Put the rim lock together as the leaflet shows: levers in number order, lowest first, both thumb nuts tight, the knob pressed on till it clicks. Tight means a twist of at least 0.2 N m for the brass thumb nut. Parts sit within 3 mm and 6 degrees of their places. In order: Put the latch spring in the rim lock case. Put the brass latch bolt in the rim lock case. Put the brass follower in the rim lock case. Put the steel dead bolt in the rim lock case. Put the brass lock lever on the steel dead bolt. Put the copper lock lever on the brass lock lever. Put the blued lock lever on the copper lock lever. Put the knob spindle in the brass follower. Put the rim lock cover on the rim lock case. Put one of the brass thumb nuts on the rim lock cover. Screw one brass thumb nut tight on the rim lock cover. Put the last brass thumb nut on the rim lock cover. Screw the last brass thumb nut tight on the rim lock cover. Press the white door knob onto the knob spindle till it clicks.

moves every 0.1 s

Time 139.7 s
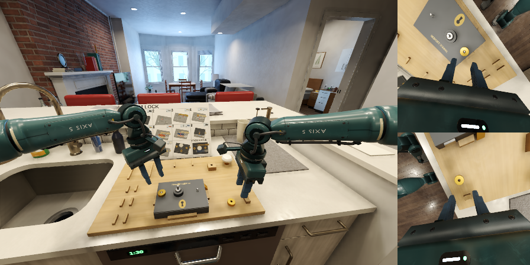C524 R530597336494600502494498600041e597523296 L461588341517598498427512433034e398534289

R490507498497491493500 L492495505497483491500
R494507499498494495500 L492495505497484491500
R497508499499496498500 L493496505498484491500
R499508499 L492497505498483491500
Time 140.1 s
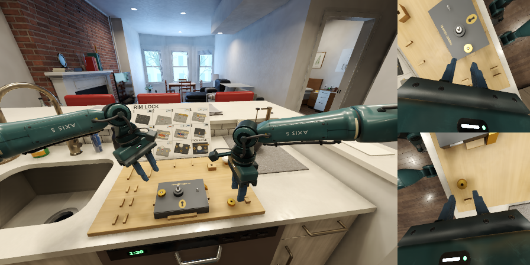C524 R527599335500600499486501599041e591523301 L458586343529596500445517418034e392536286

R500506500500500500500 L492497505497484491500
R500503500 L492498506497484491500
L492499506498484492500
L492499505498484492500e488501489
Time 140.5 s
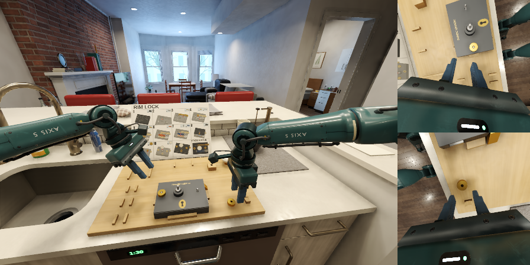C524 R527601335500600499486501599041e591524301 L454585345542590506473519406034e387539282

L492499506498483491500
L491500507498483491500
L491501506497484491500
L491501506497484491500
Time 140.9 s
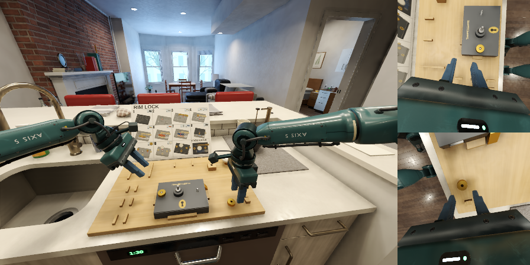C524 R527601335500600499486501599041e591524301 L450586348552585514500517401034e382540277

L491501506498484492500
L491502506498484492500
L491504507498483491500
L491504507497483491500
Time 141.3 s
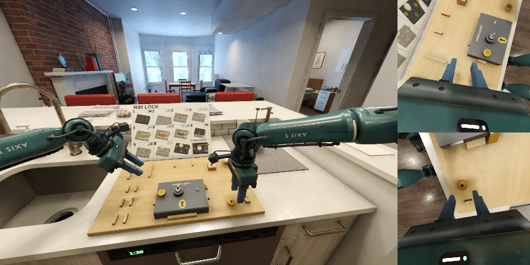C524 R527601335500600499486501599041e591524301 L446587351557578526527512404034e377543272

L490503507497484491500
L490503506498484491500
L490503506498484492500
L491502506498487493500
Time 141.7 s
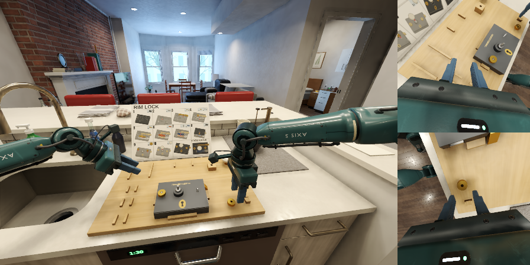C524 R527601335500600499486501599041e591524301 L442588354559572537550503413034e374545268

L494502504499490495500
L497501502499493497500
L499500501
hold
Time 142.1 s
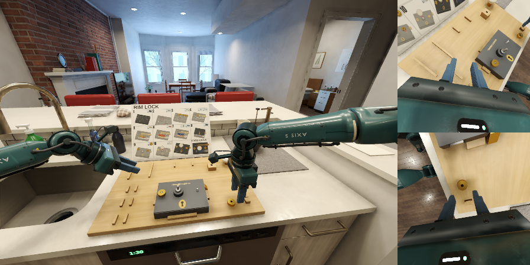C524 R527601335500600499486501599041e591524301 L441588355559570541557500418034e372546266

hold
hold
R496506499
R492513499
R492516499e491502506
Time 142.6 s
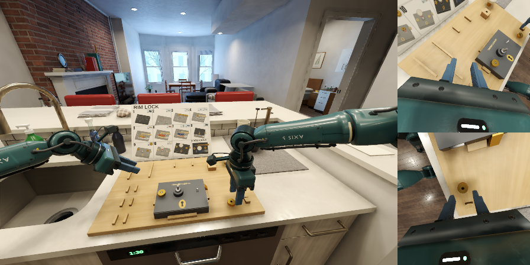C524 R526603335500600499486501599041e589525303 L441588355559570541557500418034e372546266

R493515499
R495513499
R497510499
R499506500
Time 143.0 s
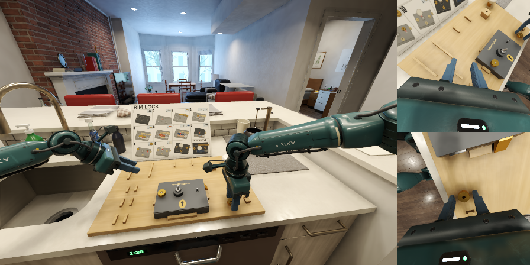C524 R523609335500600499486501599041e586526305 L441588355559570541557500418034e372546266

hold
hold
hold
R500500500500500500460
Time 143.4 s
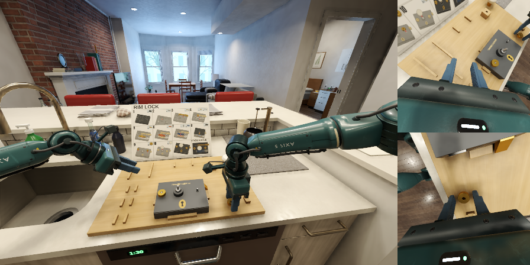C524 R523610335500600499486501599039e586527305 L441588355559570541557500418034e372546266

hold
hold
hold
hold
hold
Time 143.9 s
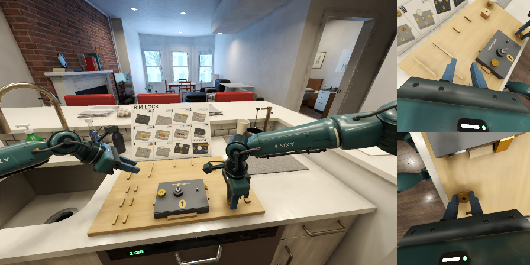C524 R523610335500600499486501599026e586527305 L441588355559570541557500418034e372546266

R499493500
R497482500500499500500
R487475504500496500500
R470475509500492500500
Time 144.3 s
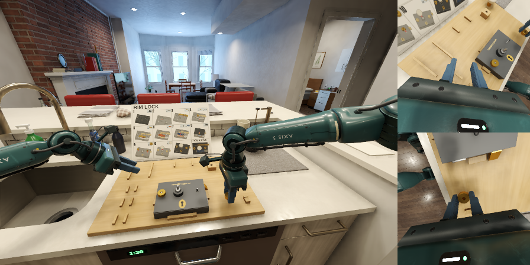C524 R521604335500600499483501599026e585524305 L441588355559570541557500418034e372546266

R458477513500488500500
R454479514500487500500
R460484512500488500500
R469492509500491500500e471498506
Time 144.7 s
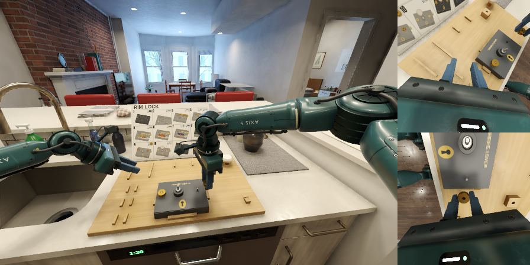C524 R501594341501600499464501593026e569523310 L441588355559570541557500418034e373546266

R480500506501494501500 L500500500
R491506503
R498508501500499500500
R500506501
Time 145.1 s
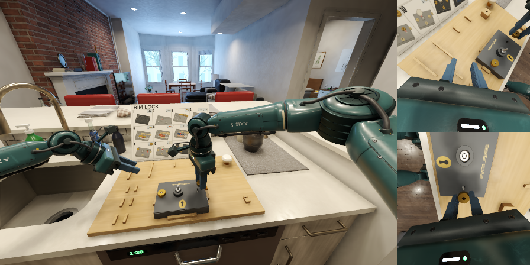C524 R497597343500600499461501592026e563524311 L441588355559570541557500418034e372546266

R500503500
hold
hold
hold
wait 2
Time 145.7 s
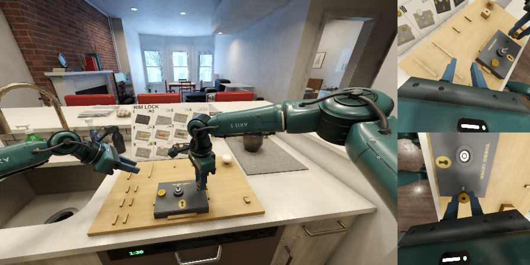C524 R497597343501600499460501592026e563524311 L441588355559570541557500418034e373546266

R495502499
R491505498500501501500
R492507498
R497508499
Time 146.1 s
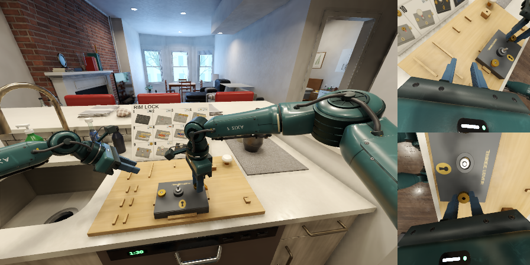C524 R495600342500600499461501592026e561525312 L441588355559570541557500418034e373546266

R499508500
R500508500
hold
hold
hold
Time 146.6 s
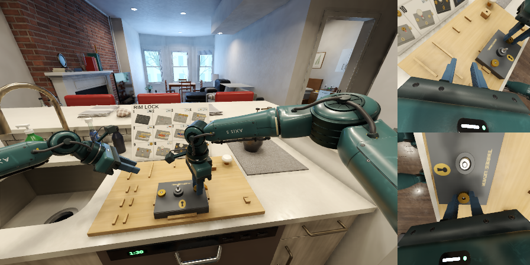C524 R495602342500600499461501592026e561526313 L441588355559570541557500418034e372546266

R500501500500522500500
R500501500500545500500
R499501500500553500500e494489497
R499501500500553500500
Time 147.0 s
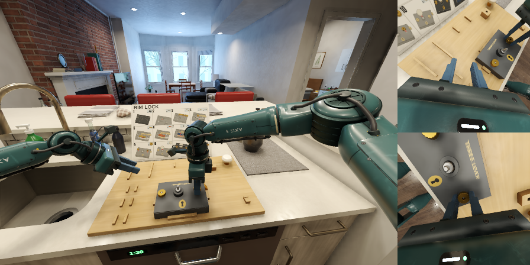C524 R495602342500600499514501599026e560524312 L441588355559570541557500418034e372546266

R499501500500553500500
R499501500500553500500
R499501500500553500500e493488495
R499500501500553500500
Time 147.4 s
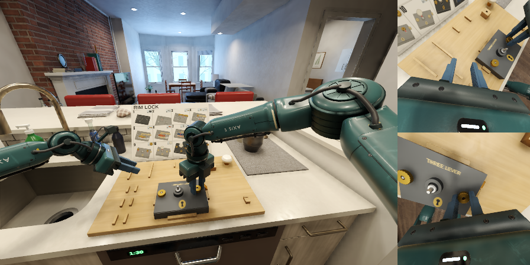C524 R494602342500600499581500559026e557519310 L441589355559570541557500418034e372546266

R499500501500554500500
R499500501500554500500e497496498
R499500501500553501500
R500500501500553501500e501500500
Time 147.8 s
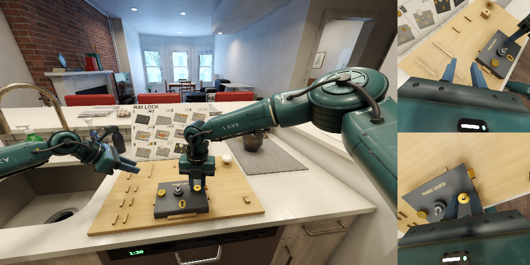C524 R494602342500600499600500492026e555516309 L441588355559570541557500418034e372546266

R500500501500553500500e501501501
R500500501500553500500e501502501
R500500501500554500500
R500500501500554500500e500500500
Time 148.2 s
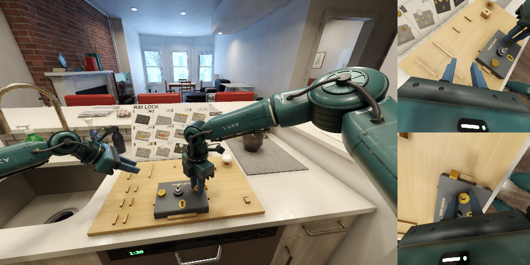C524 R494602342500600499555499417026e555516309 L441588355559570541557500418034e372546266

R500500500500553500500
R500500500500549500500
R500500500500531500500
R500500500500511500500
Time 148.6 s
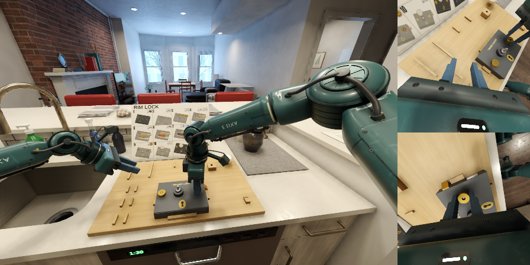C524 R495602342500600499492499400026e553514308 L441588355559570541557500418034e373546266

hold
hold
R500500500500500500510
R500500500500500500508
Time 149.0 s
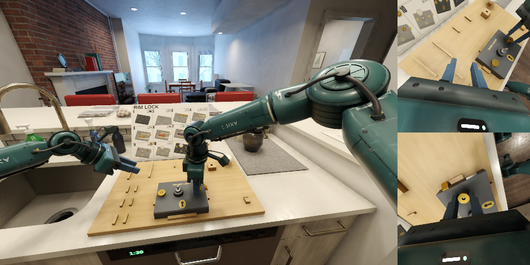C524 R494602342500600499490499400026e553514308 L441588355559570541557500418034e372546266

hold
hold
R500500500500496500500
R500500500500477500500
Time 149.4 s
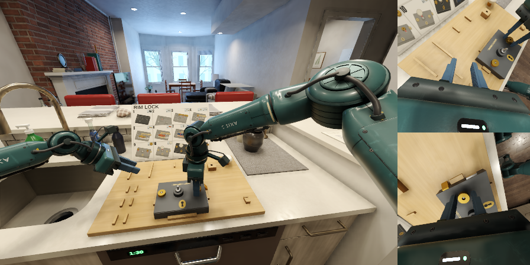C524 R494602342500600499493499400034e553514308 L441588355559570541557500418034e372546266

R500501500500457500500
R500501500500448500500
R500500500500447500500
R500500500500447500500
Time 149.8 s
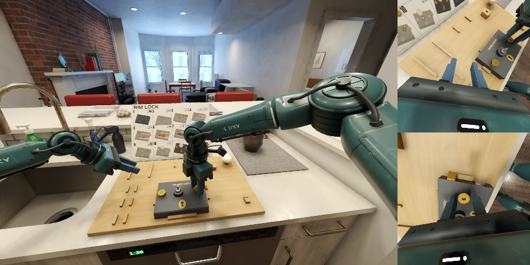C524 R494602342500600499560500420034e557519310 L441588355559570541557500418034e372546266

R501500500500446500500
R501500500500446500500
R500500500500446500500
R500501500500446500500
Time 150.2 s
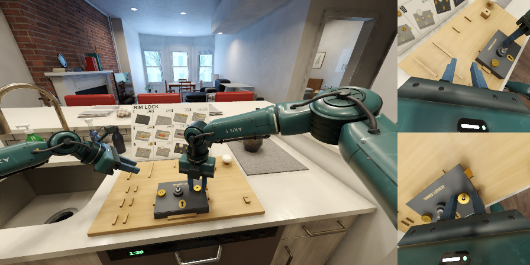C524 R495602342500600499599500489034e560524312 L441588355559570541557500418034e372546266

R500500500501446500500e503507502
R500500500501446500500
R500500500500446500500
R500501500499446500500
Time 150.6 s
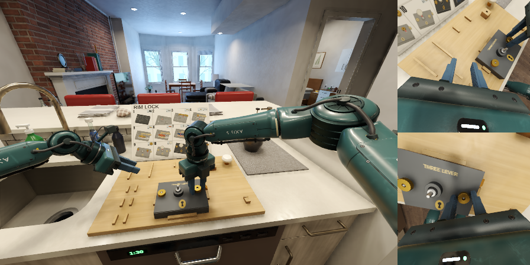C524 R494602342500600500576500565034e562528313 L441588355559570541557500418034e372546266

R500500500500446500500
R500500500500446500500e502505501
R500500500500446500500
R500500500500446500500
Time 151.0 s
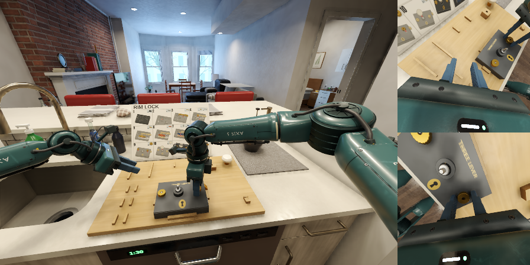C524 R494602342500600499504501600034e563531314 L441588355559570541557500418034e373546266

R500501500500446500500
R500500500500446500500
R500500500500446500500
R500500500500447500500e500503501
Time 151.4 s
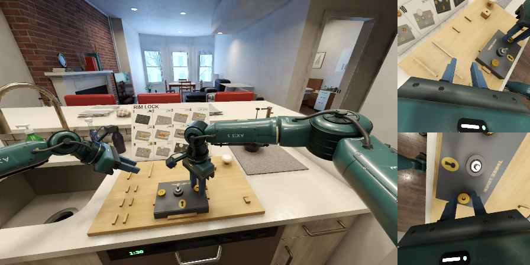C524 R494602342500600499430500571034e564535314 L441588355559570541557500418034e373546266

R500500500500446500500
R500500500500446500500
R501501500500446500500
R500500500500446500500
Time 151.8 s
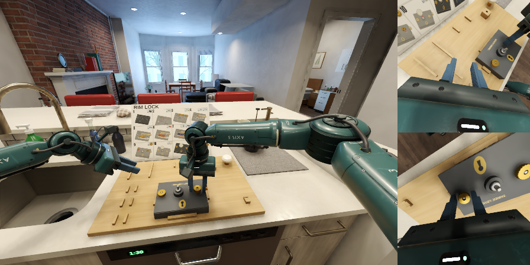C524 R495602342500600500400500498034e564537315 L441588355559570541557500418034e372546266

R500500500500446500500
R500500500500446500500e501502500
R500500500500450500500
R500500500500469500500
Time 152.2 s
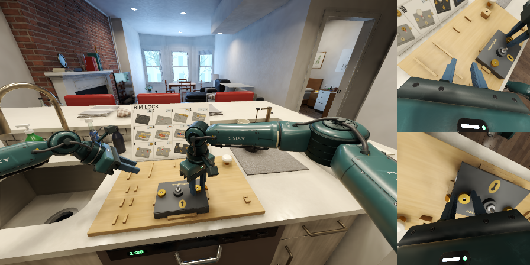C524 R495602342499600499426499433034e565539315 L441588355559570541557500418034e372546266

R500500500500489500500
hold
hold
R500500500500500500466
hold
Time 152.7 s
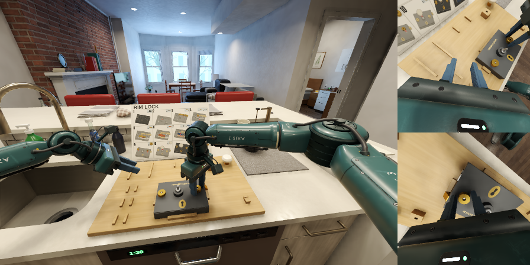C524 R494602342499600499439499420033e565539315 L441588355559570541557500418034e372546266

hold
hold
R500500501500504500500
R500500501500523499500
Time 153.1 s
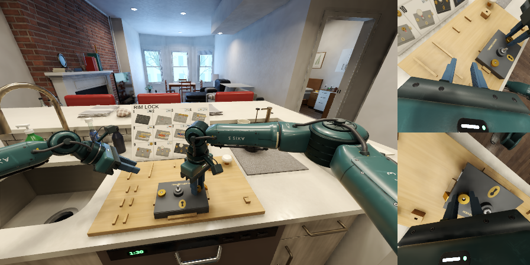C524 R494602342499600499439499421026e565539315 L441588355559570541557500418034e372546266

R500500501500543499500
R500500501500553500500
R501500501501555500500e499492499
R501500501500555500500
